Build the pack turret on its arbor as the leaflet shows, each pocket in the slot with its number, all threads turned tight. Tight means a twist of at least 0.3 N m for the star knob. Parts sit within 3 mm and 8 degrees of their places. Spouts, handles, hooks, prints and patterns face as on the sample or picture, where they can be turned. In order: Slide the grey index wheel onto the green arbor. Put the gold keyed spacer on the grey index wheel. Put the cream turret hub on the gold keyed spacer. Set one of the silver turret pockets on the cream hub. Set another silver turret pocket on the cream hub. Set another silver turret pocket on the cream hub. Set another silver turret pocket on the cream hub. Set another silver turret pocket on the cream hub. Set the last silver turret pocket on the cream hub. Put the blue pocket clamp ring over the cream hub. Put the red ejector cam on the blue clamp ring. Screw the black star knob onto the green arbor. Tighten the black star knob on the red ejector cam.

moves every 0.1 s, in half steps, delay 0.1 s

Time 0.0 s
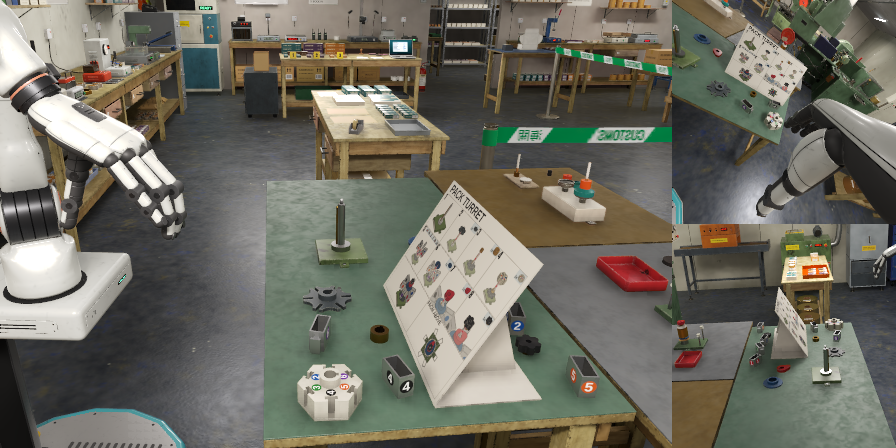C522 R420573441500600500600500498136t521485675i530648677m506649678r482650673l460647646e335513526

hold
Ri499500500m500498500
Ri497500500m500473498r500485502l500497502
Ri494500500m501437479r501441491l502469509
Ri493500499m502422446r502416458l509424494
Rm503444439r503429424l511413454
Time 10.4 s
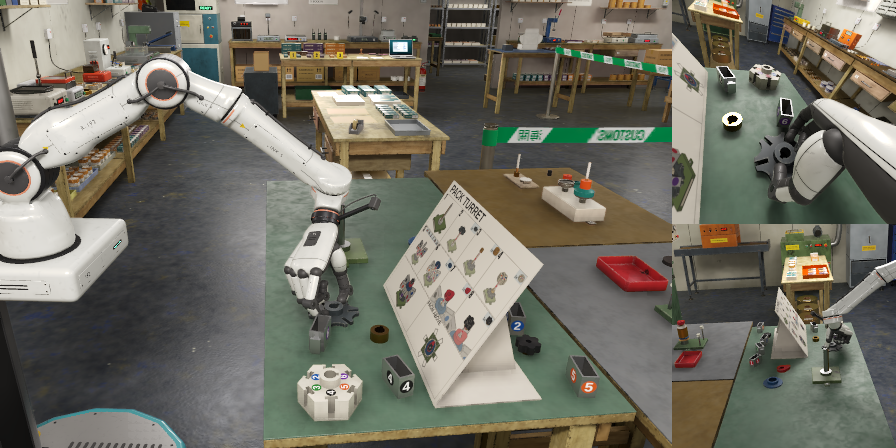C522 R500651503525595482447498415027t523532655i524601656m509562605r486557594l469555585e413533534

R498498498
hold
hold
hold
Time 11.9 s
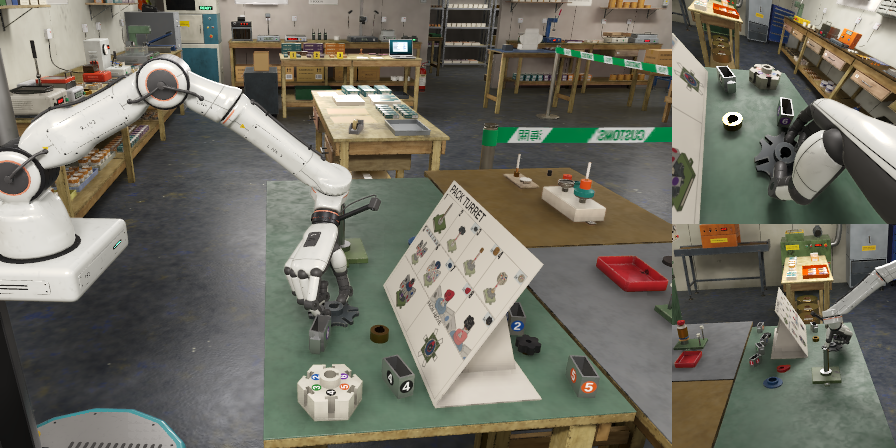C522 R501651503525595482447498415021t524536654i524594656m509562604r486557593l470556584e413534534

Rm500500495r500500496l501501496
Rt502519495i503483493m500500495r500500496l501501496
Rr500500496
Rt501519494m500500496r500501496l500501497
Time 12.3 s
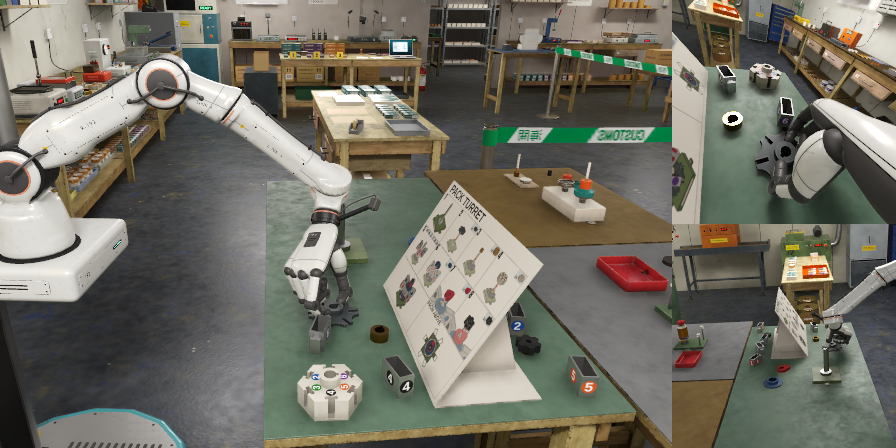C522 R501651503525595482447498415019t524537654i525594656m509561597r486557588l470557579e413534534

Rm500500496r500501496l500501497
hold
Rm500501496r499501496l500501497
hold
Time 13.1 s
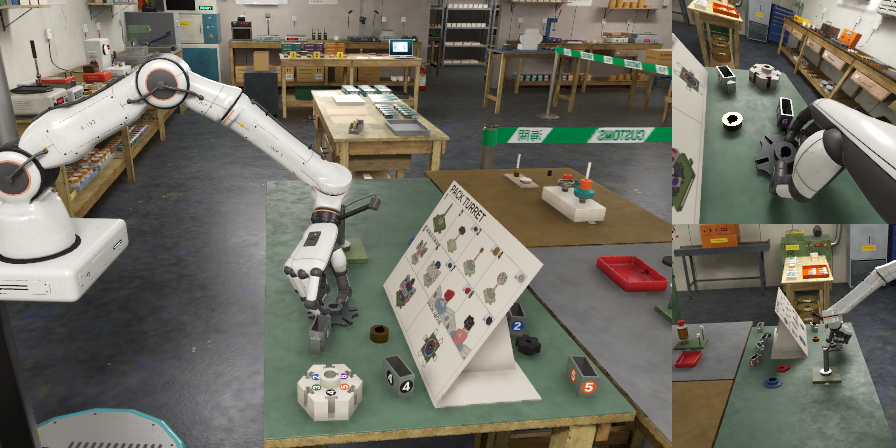C522 R500650503525595482447498415019t523538654i525594656m509564590r486559580l469559573e413533534

R498432528498472500500
R497424546498456500500
R498434558500446500500
R500442560500442500500
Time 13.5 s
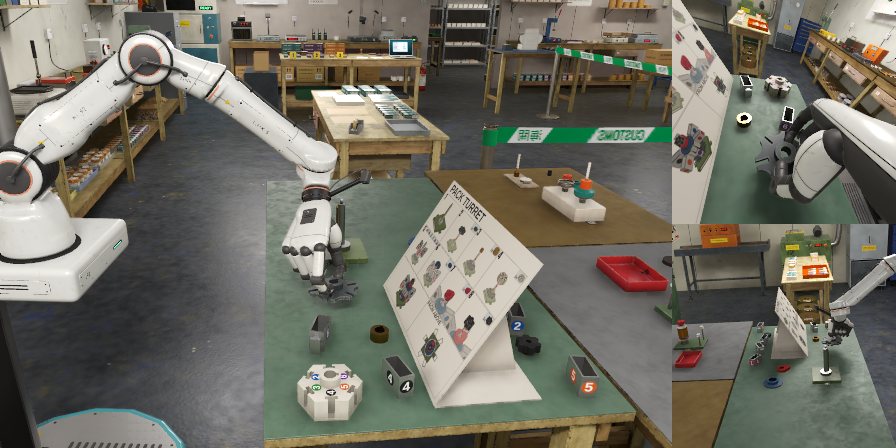C522 R501637512529595489471498404020t523538654i525594656m509564589r486560580l469559572e405522535

R500450558500440500500
R502454556500438500500
R502458556502438500500
R502460556502436500500
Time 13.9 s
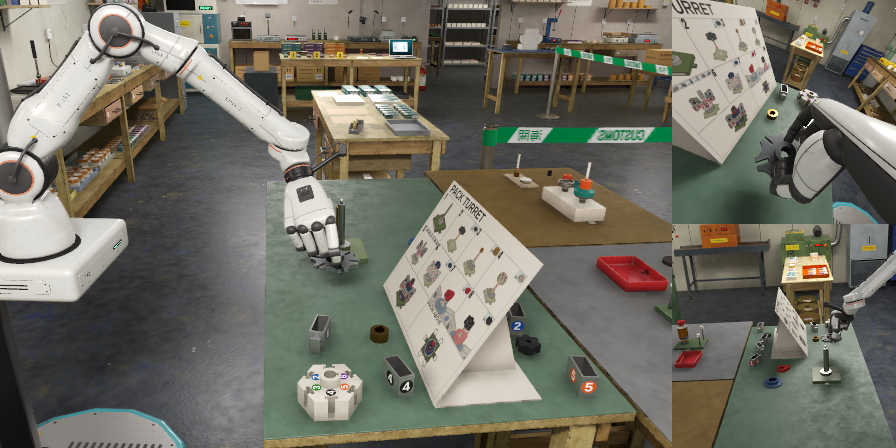C522 R502628526530595503517497402020t523538654i525594656m509564589r486560580l469559572e391509536

R501460552500436500500t504518493r499501499
R501460552502436500500
R503462550502436500500
R505464548502440500500
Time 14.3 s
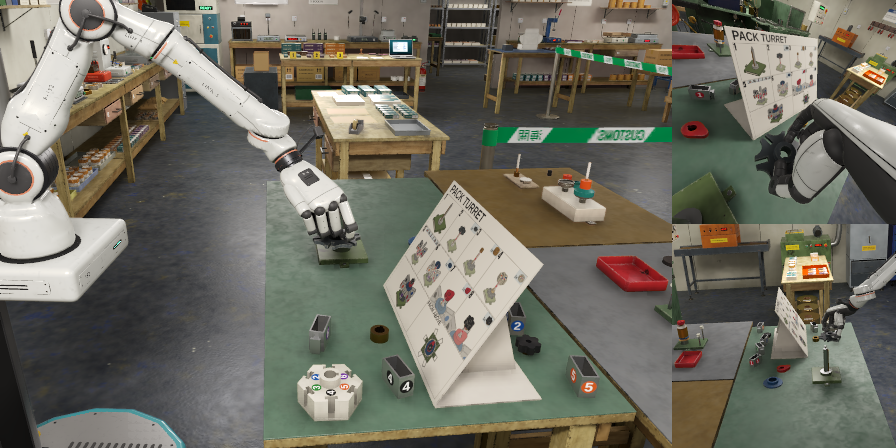C522 R502621537525596515557498418020t524538654i525594656m509564589r486561579l469559572e381501533

R505464546502444500500
R502470536502454500500
R502474528504462500500
R504478524504470500500
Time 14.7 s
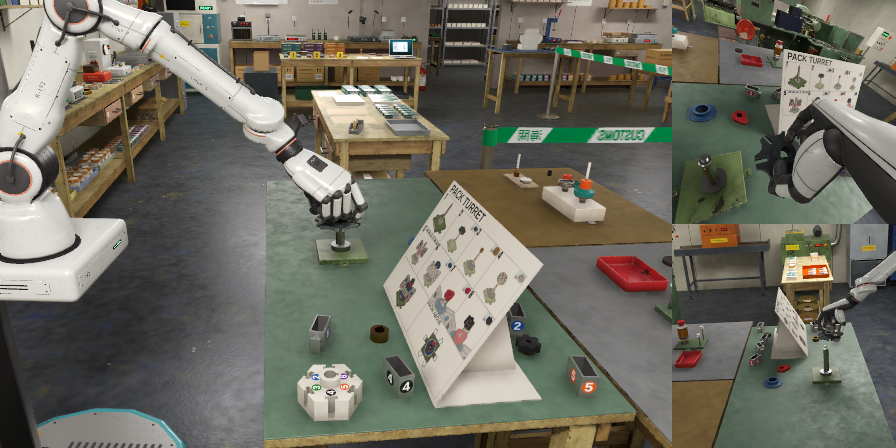C522 R502615548516596524586498448020t525538654i525594656m509564589r485561579l469559572e376499530

R505478520502474498500
R503480520502476498500
R501482520502476500500
R501482520502478500500
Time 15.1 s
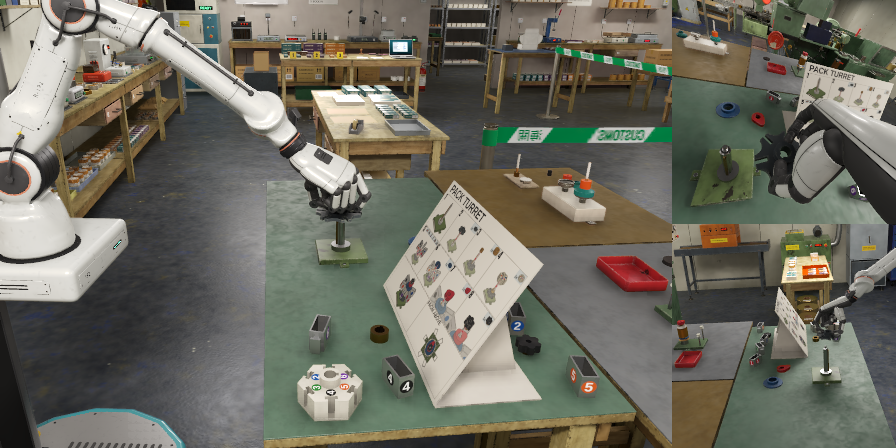C522 R503612554510596527595498470020t525538654i525594656m509564589r485561579l469559572e375498529

R501482522502478500500
R502480524502476500500
R504478528502470500500
R504476536504466502500
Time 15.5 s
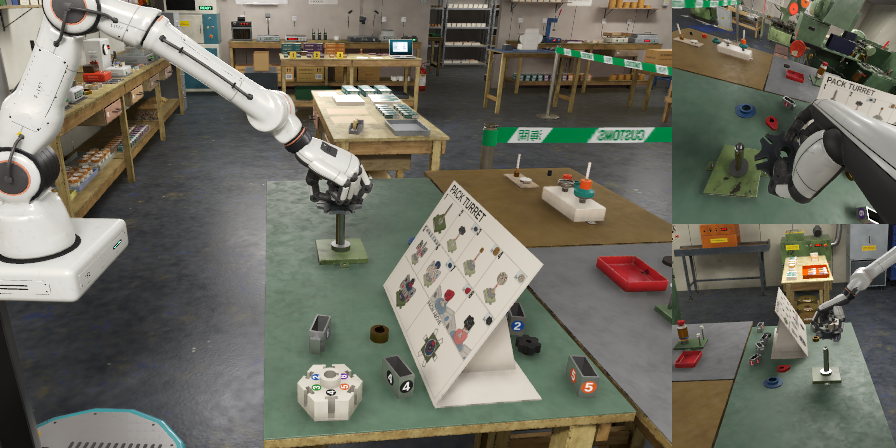C522 R503609560505596528599498488020t525538654i525594656m509564589r485561579l469559572e376499528

R505474544504462502500
R506472558502454500500
R507472572504448500500
R505488570504454500500
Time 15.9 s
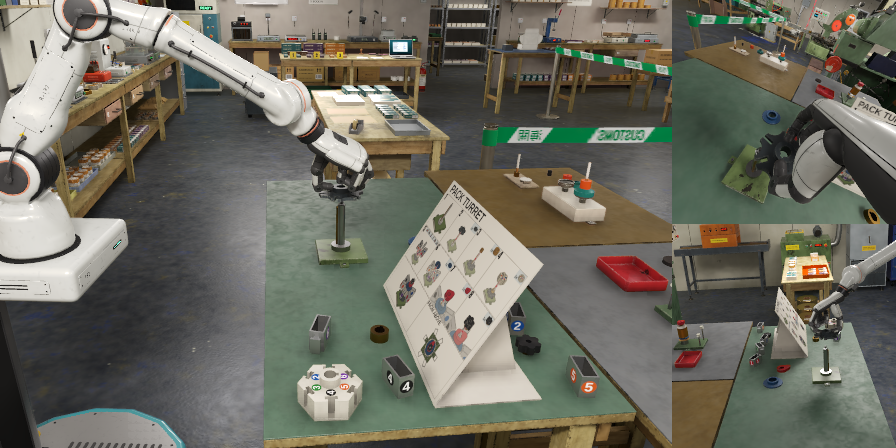C522 R504604571495596528598499521020t525538654i525594656m509564589r485561579l469559572e381501528

R504508558504462500500
R500522536504476502500
R499526514504488502500
R498518500504496500500
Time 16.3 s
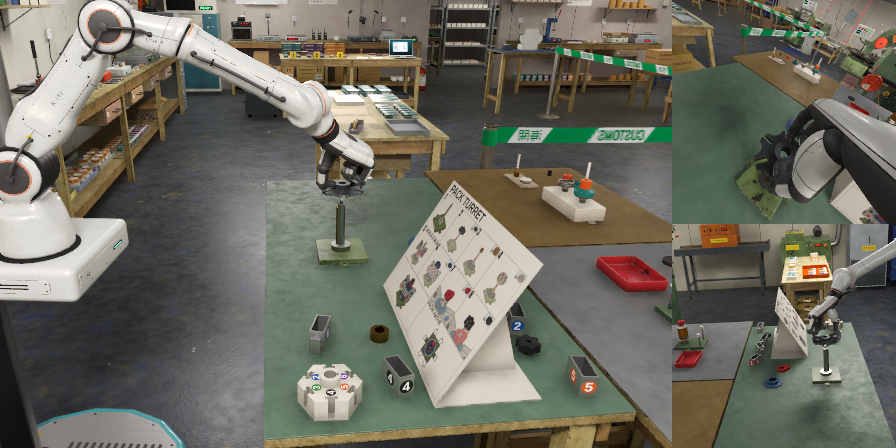C522 R505607582487596527590500544020t525538654i525594656m509564589r485561579l469559572e390507531

R498510496
R498502498
hold
hold
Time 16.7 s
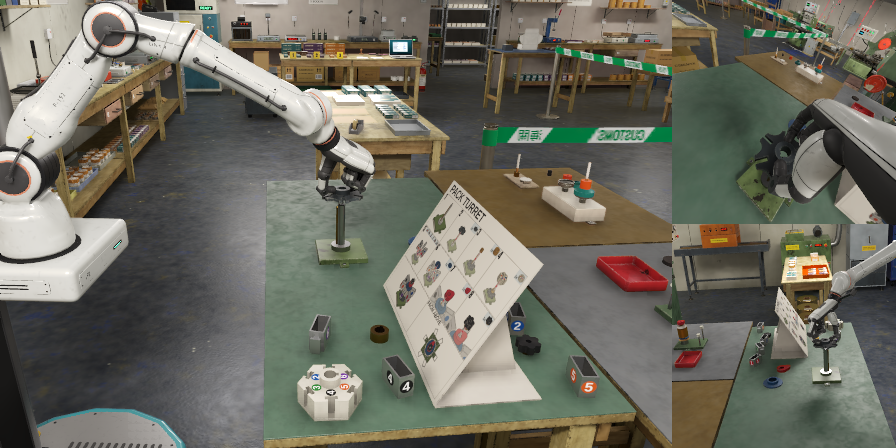C522 R505610582487595528589499545020t525538654i525594656m509564589r485561579l469559572e391508531

hold
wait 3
R498514496498496500500
R498530494496494500500
R498530496498494500500
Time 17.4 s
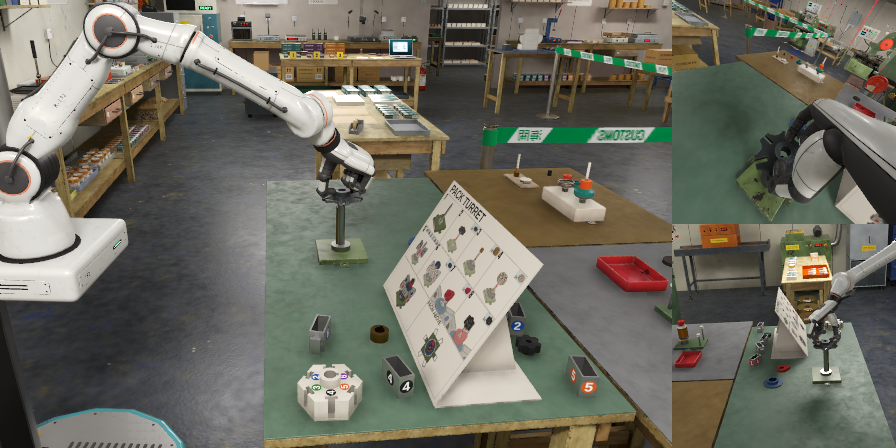C522 R504613581487596526589500547020t525538654i525594656m509564589r485561579l469559572e392509531

R498518496498496498500
R498512496
R498514498
R498522498
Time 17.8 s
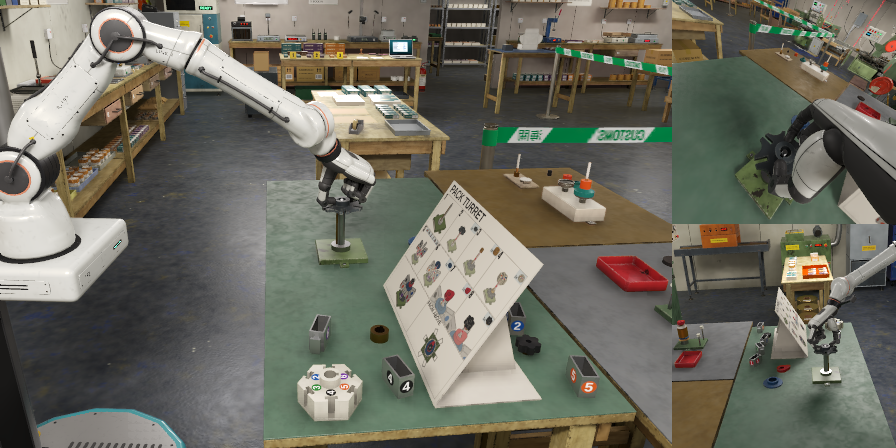C522 R504618581487596525587500549020t525538654i525594656m509564589r485561579l469559572e395511531

R498530498
R498544498
R498554498
R498562498
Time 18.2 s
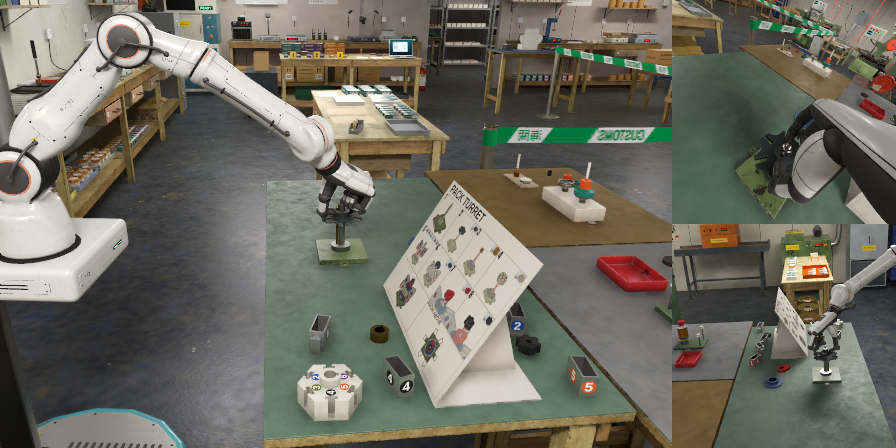C522 R504627581486596525587500549020t525538654i525594656m509564589r485561579l469559572e397514532

R500560498
R498548498
R498536498
R498522498
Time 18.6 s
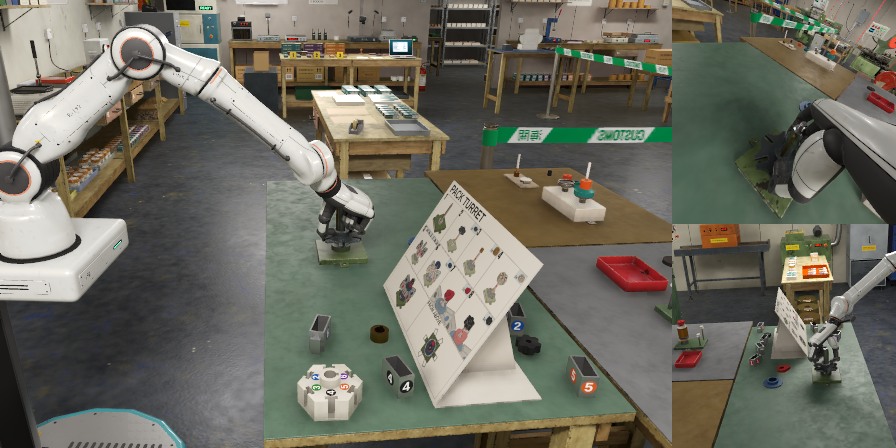C522 R504640581486596525587500549020t525537654i525594656m509564589r485561579l469559572e403519532

R498512498
R498504498
R498502498
hold
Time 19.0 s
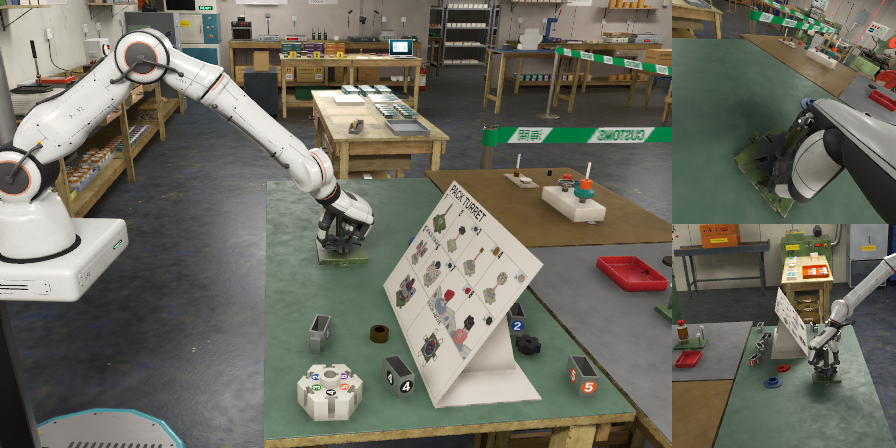C522 R504644581486596525587500549020t525538654i525594656m509564589r485561579l469559572e404521533

R498498498
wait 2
R498500498t501510497i501491497
Rt500500501i500499500
R498498498t500499500i500501500
R498496498t500498500i500501500
R498492498t500498499i500502499
R498484498t500498500i500502500
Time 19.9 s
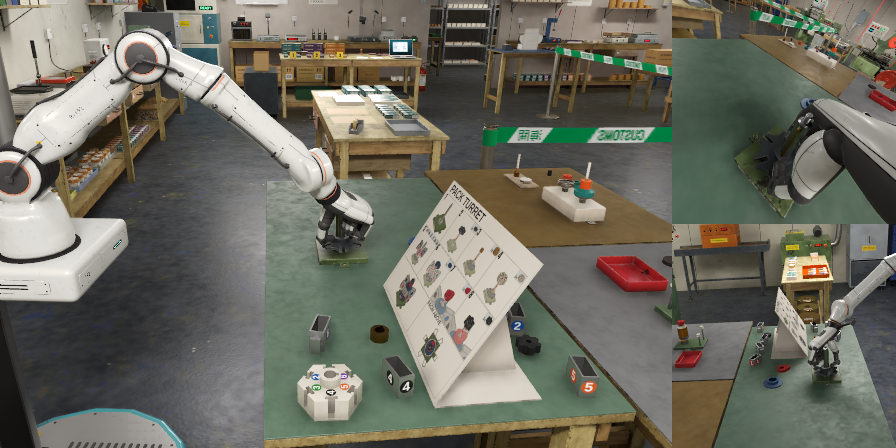C522 R504644581486596525587500549023t525535655i524596657m509564589r485561579l469559572e404521533

R498472498t498495502i499506500m500498506r500498505l501498505
R498466498t498497501m500497510l500498504
R498466498i499503500m500497511r500498510l501497508
R498472498m500500509r500499507l501499504
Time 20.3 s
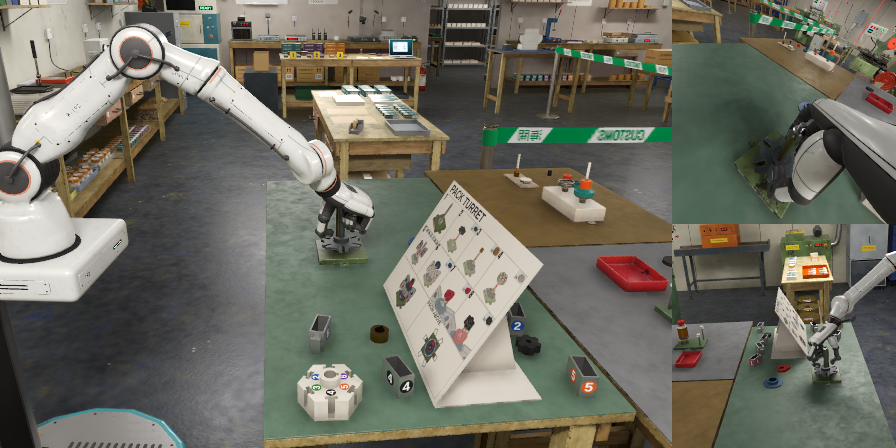C522 R504638581487596525587500548029t524531656i524602657m509562597r486559584l469557576e402519532

R498478498m500501506r500500505
R498486498m500501504r500500503l501500502
Rr500500503
Rl500500502
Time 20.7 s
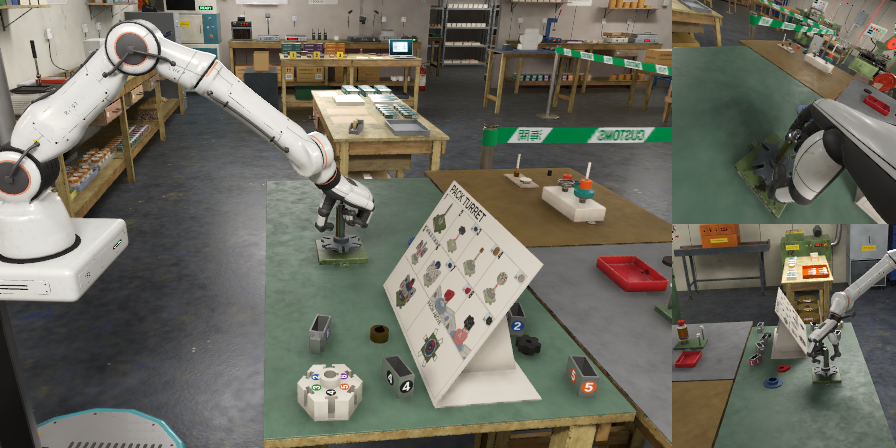C522 R504634581487596525587500549029t523531655i523601657m509562604r486558591l470556581e401517532

Rm500500501r500499502l500500503
Rr500499502
Ri500500501
Rt500497505i500505508m500500506
Rt500485516i501520518m499502528
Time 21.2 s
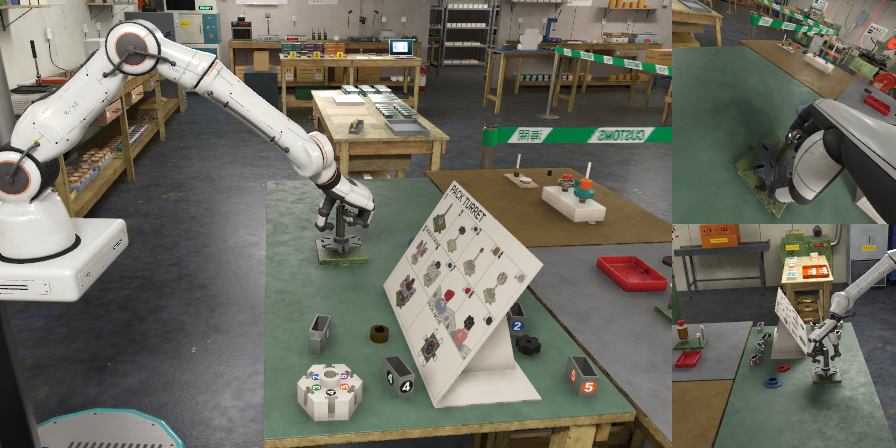C522 R504634581487596525587500549029t523531655i523601657m509562605r486557594l469556584e401517532

Rt500469521i504536520m498531559
Rt500463515i509535512m499576563
Rt500470505i508524502m501574541l501499501
Rt498485499i506510498m502553513
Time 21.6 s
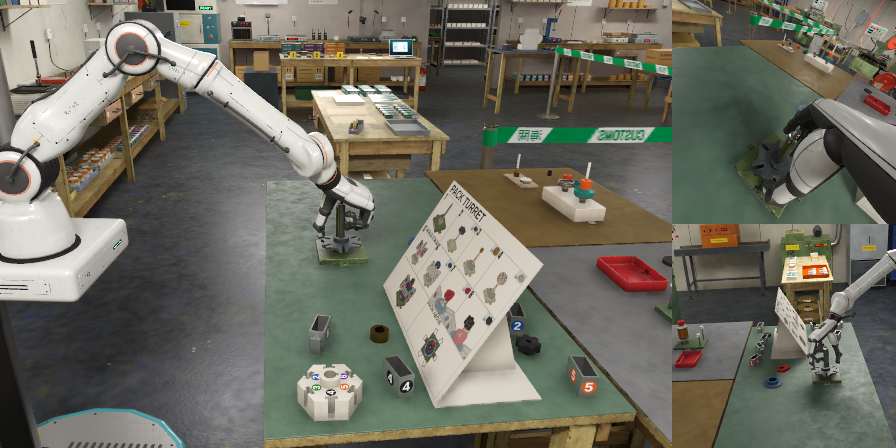C522 R504634581487596525587500549074t523508675i525632678m507576653r486557594l469556584e401517532

R498496498t498493498i503504499m502523500
Rm501511499
hold
R498496498t500504501i500498500m500497500
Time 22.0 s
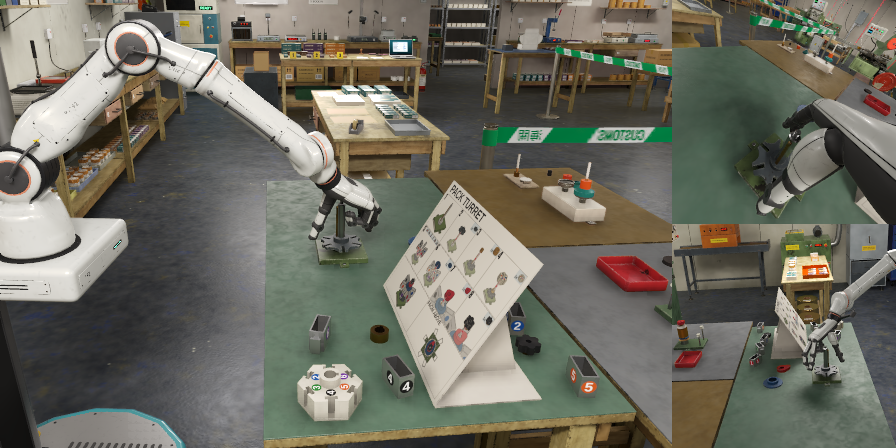C522 R504634581487596525587500549136t521485675i533646678m509648678r486557594l470555585e401517532

R498488498t500511501i500492500m500491500
R498474498t500512501i500489500m500488500
R498446498t500513500m500488500
R498420498t500512500i500492499m500488500
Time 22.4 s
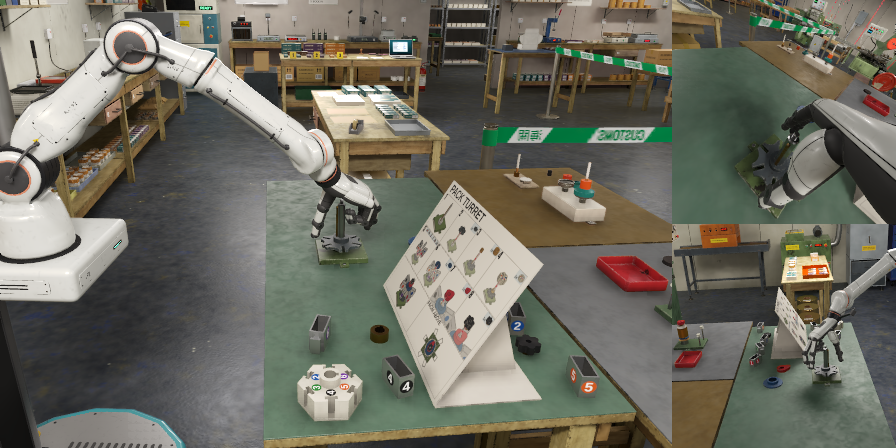C522 R504632581486596525587500549123t522495677i533637679m509640678r486557594l470555585e400516532

R498402498t500512500i500489500m500488500
R499404492500502500500t500513500i500488500m500488500
R506428466498512500500t500512500i500488500m500488500
R510460435496524500500t500511500i500488500m500488500
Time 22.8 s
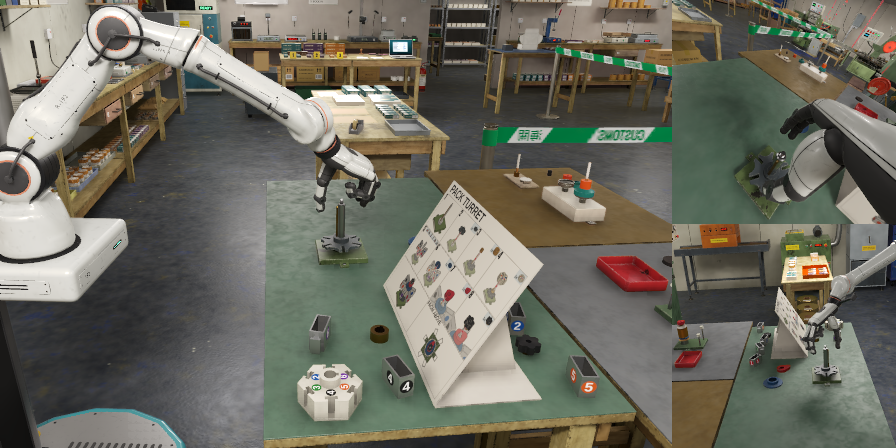C522 R504615581487596525588499548098t522507677i533627678m509627678r486557594l470555585e393509531

R512488411496534500500t500510500i500488500m500488500
R516502401494542498500t500509500i500488500m500488500
R516512401492546499500t500508500i500495500m500495500
R514516409490546499500t500502500i500495500m500495500
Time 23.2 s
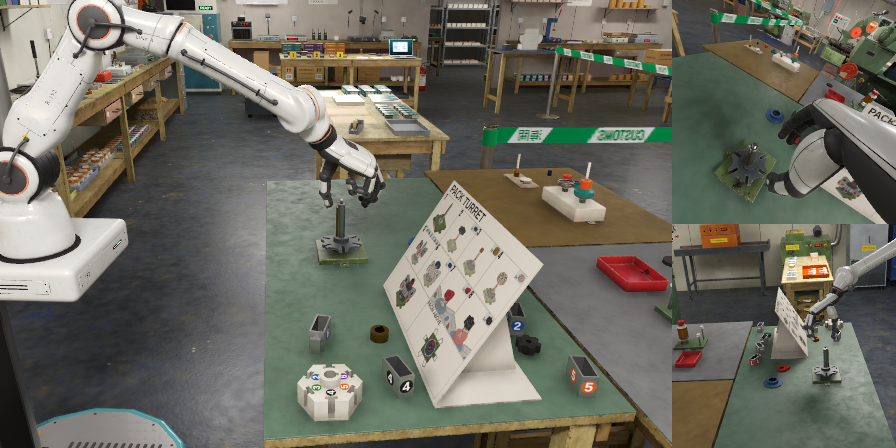C522 R508608563494597524597500524065t522523677i533610678m509610678r486557594l470555585e387505527

R511518421490544501500t500502500m500498500
R510514431490540501500i500498500r500500499
R510512439490536499500t500499500
R508512443490536501500t500503500i500498500m500498500
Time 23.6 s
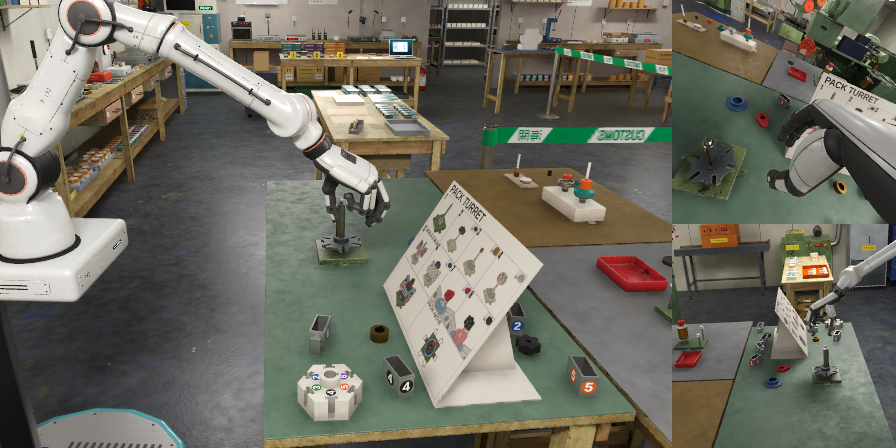C522 R511612545501598520600501492057t522526677i533605678m509605678r486557594l470555585e385503525

R508514443492536501500t500510499i500495500m500495499r500501497l500501497
R510514439492538501500t500503500i500499500m500499500r500501500l500501500
R510514435490540503500t500499500i500502500m500502500r500500501
R515514427490546505500l500500502
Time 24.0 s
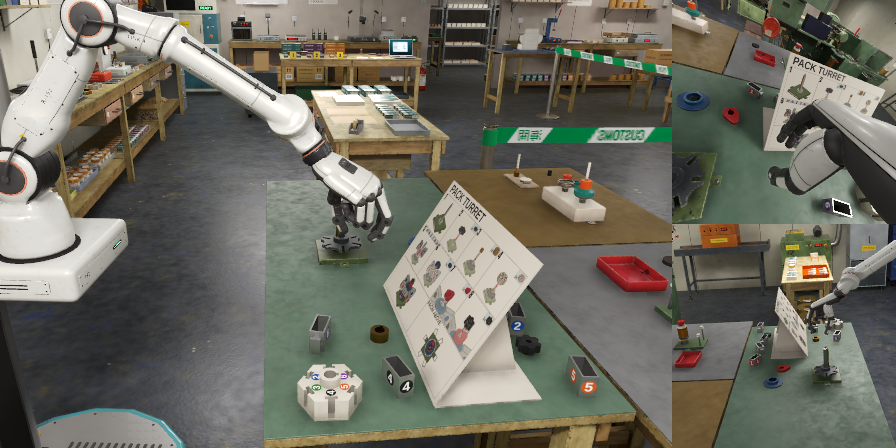C522 R514615534505599516595501468049t522532676i533602678m509602677r486557592l470556583e386504525

R517518417490552505500
R518520411488554505500t500499500
R518522411490552507500
R518524409492552507500
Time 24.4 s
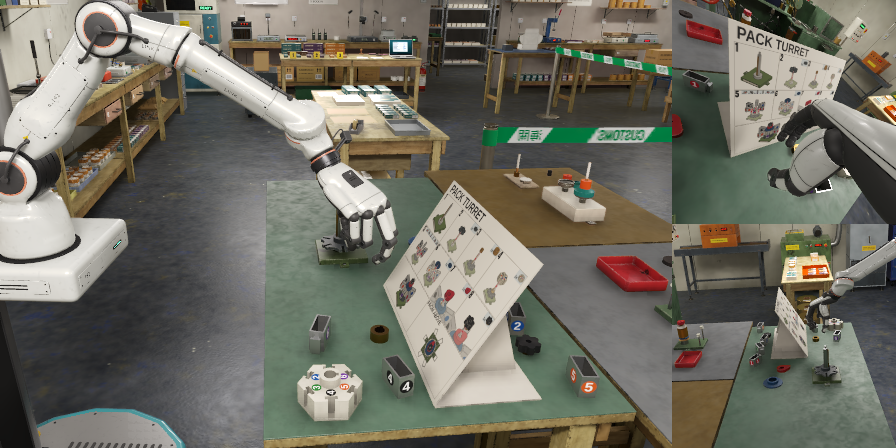C522 R518619514506600508574501432055t521529677i533605678m509605678r486557594l469556585e393509525

R518528405492550507500
R518532403492546507500
R518538409494540506500
R514548431496530506500
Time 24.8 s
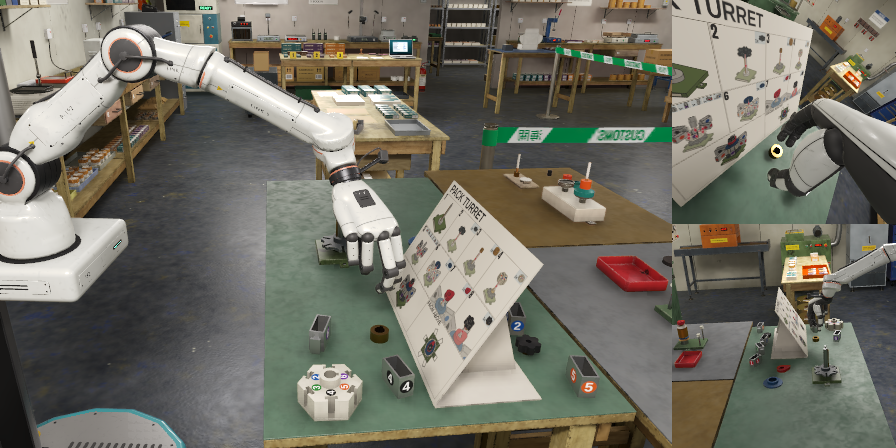C522 R522624494502600502544501410055t521528677i533605678m509605678r486557594l469556585e405521522

R507554457496518504500
R501550480
R498538496
R498522502
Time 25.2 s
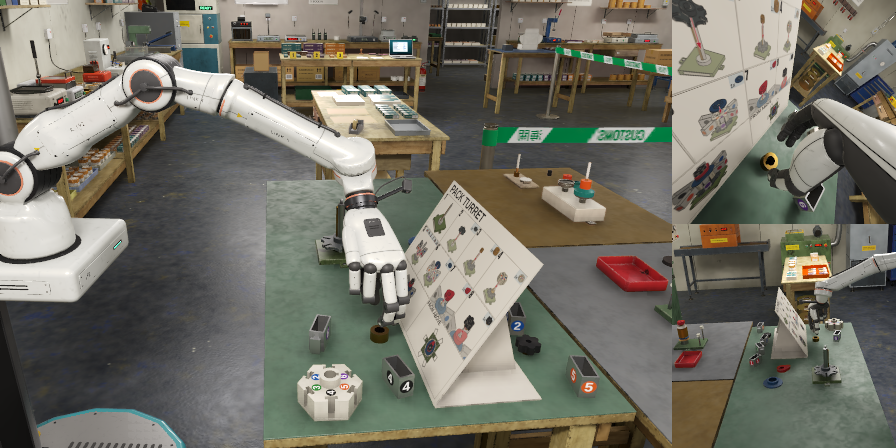C522 R524635483499600501530501404055t521528677i533605678m509605678r486557594l469556585e413532518

R498512502
hold
R498500500
hold
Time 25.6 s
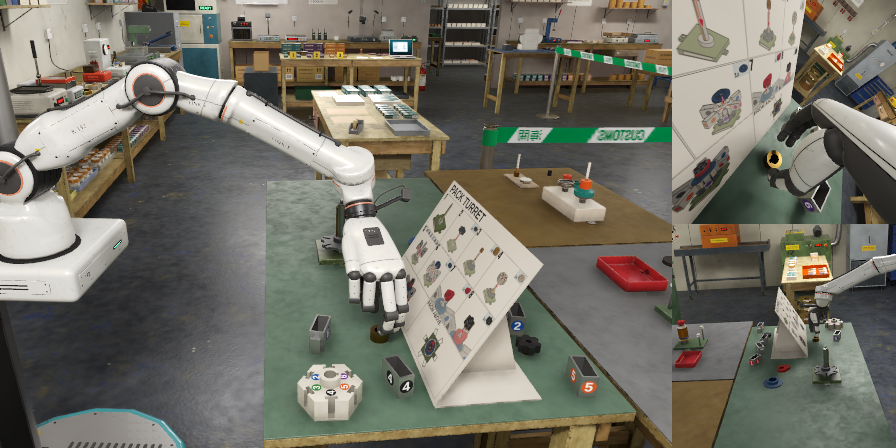C522 R524639483499600500530500405055t521528677i533605678m509605678r486557594l469556585e414534519

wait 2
R498504498t500503500i500497500m500497500
R496514498t500505500i500495500m500495500
R496522498i500495500
R498524498t499500500i500499500m500499500
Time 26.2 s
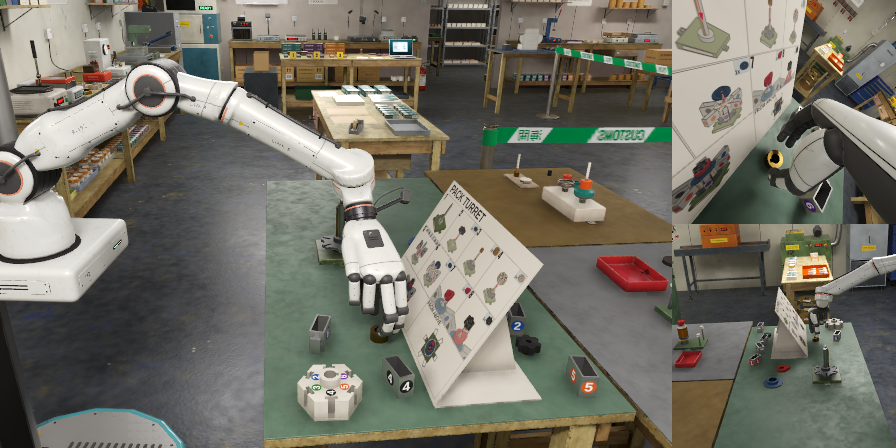C522 R524640483499600500530500405050t522531677i533603678m509603678r486557594l469556585e414535519

R498524500t500507499i500496499m500497499r500500498l501500498
R498520500t500501500i500498500m500498500r499500500l501500500
R498510500500500498500t501505499i500497499m500497499r500500499l501500499
R498504500t501512498i500493499m500493499r500501497l500500497
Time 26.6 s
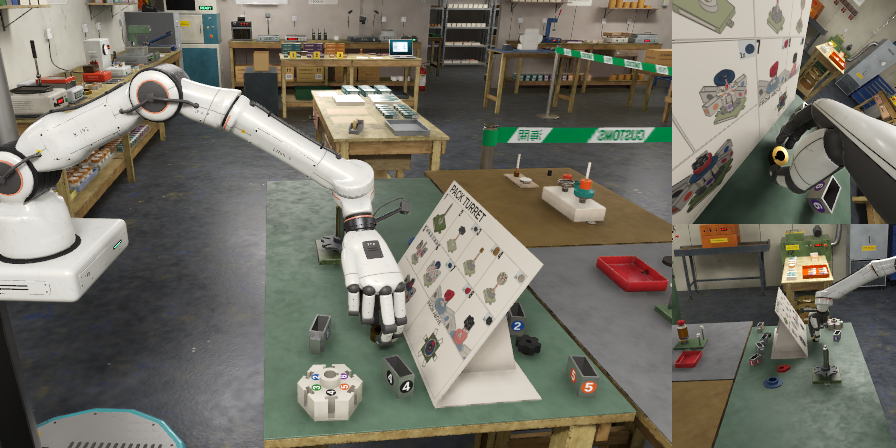C522 R524646483499600500530500405041t521536676i533598678m509599677r486557593l470556584e415537518

Rt500502500i500499500m500499500r501500500l500499500
Rt500506499i500498500m500498500r500500498l500500498
Rt499492501i500504501m500504501r500500503l500500502
Rm500503501
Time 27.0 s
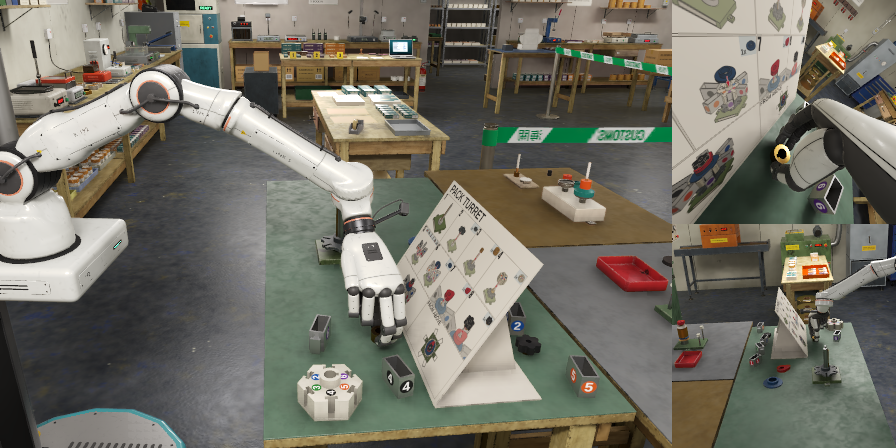C522 R524647483500600500530500405034t522541676i533595677m509596677r486557592l470555583e415537518

Rt499495502i500499501m500499501
Rt500499500i500496500m500496500
R498500498i500495500m500495500
Ri500494500m500495500
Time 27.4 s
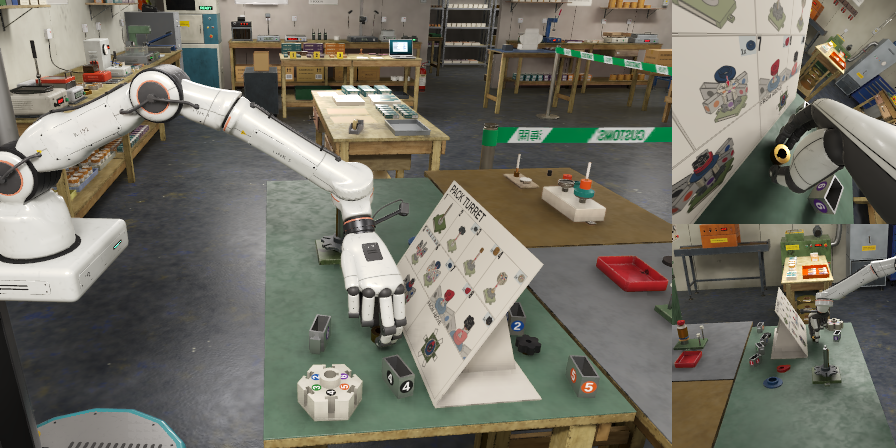C522 R524647483500600500530500405041t521535677i533597678m509597678r486557594l469556584e415537518

Rt500499500i500495500m500495500
Ri500494500m500495500
Ri500494500m500495500
Ri500494500m500495500
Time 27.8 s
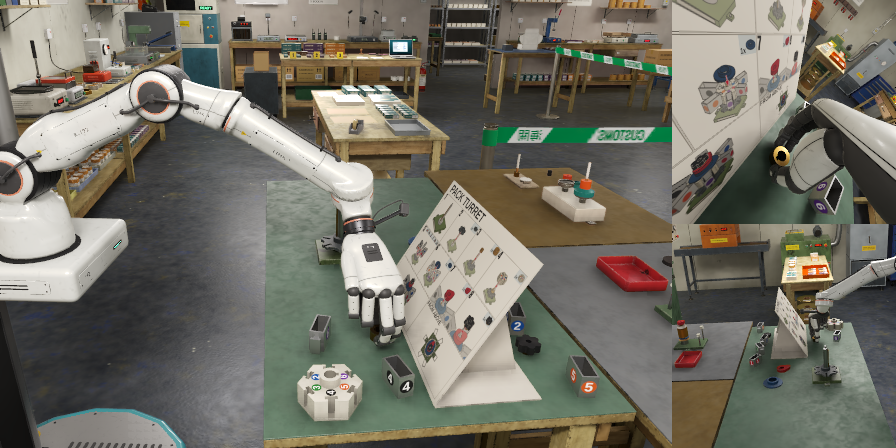C522 R524647482500600500530500405033t521535676i533589678m509590678r486557594l469556584e416537518

R498496500i500499500m500495500
R498486500t501508499i500497499m500498499r500500499
R496472504t502521496i499492497m500494497r500500496l501500497
R493450518500490500500t503532492i498486495m499488494l501501496
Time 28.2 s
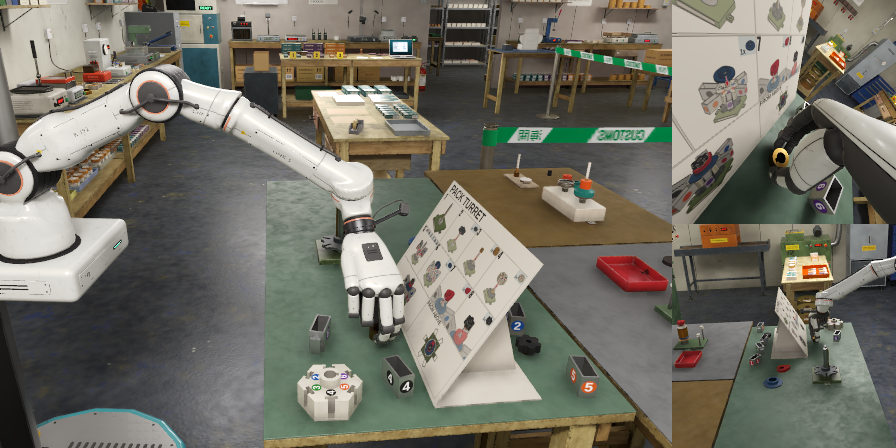C522 R524646483500600500530500405031t521533677i534586678m509586679r486557594l469556584e415537518

R491434539500478500500t502528492r500500496
R486432563500466500500t503529491i497485494m499486493r500500496l501501496
R481442579500456500500t503530491i497484494m499485493r500500496
R482452585500450500500r500501496l501501497
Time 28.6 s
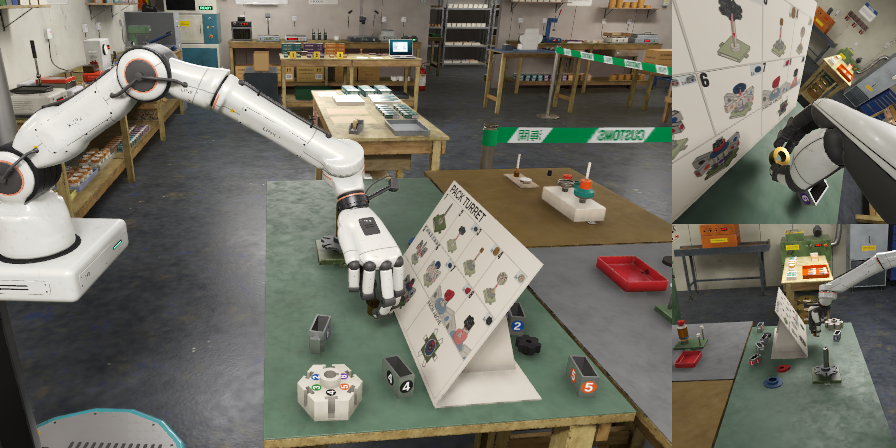C522 R523636489500600500541500409027t521538676i534585678m508587678r486557590l470557581e408526521

R482456587502446500500r500501496l500501497
R482460587502444502500
R481464581502444502500r499501496l500501497
R481464581502442500500
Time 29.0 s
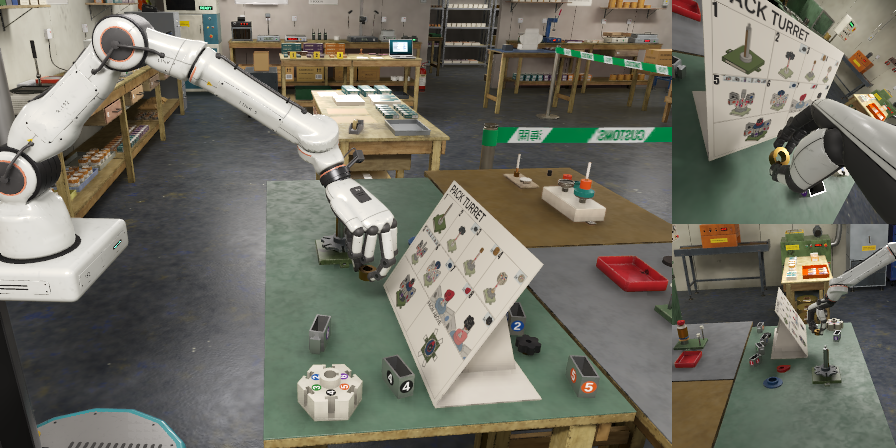C522 R518625510500600499576500435027t521537676i535585678m508586678r486558584l470558576e397513525

R481464579502442500500r499501497l500501497
R483468573502446500500
R486472567504450500500r500502498
R486472565504452502500
